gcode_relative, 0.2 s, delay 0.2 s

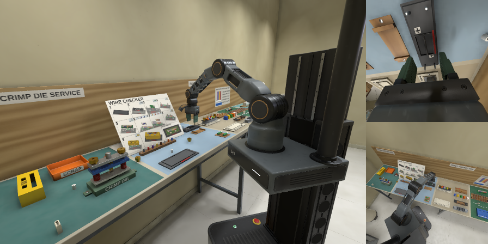R 239 -541 66, 0 -1 -100, 58 -82 1, 52. Base. Camera 539 589 366, -19 -95 -26, -98 21 -3

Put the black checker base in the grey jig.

G91 G1 X3.9 Y2.8 Z-14.8
